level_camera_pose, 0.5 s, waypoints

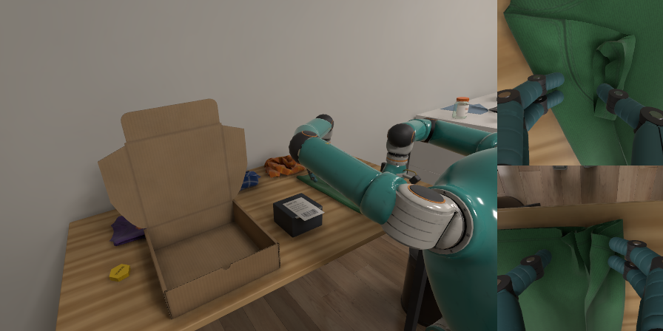R 420 522 810, -6 100 -3, -88 -7 -47, 64, tips 0 -41 146, 12 40 147, -12 40 147. L 255 524 1055, 1 99 14, 100 -2 8, 37, tips 0 28 145, 12 -26 146, -12 -26 146. Base. Camera 1362, -3 39 92, 100 9 0
R605631452494600497412493453064t500500500i500500500m500500500 L564631514501599514600498508037t500500500i500500500m500500500 B500500500

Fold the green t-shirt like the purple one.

R605634452494600497412493453065i500501500m500501500 L564635514
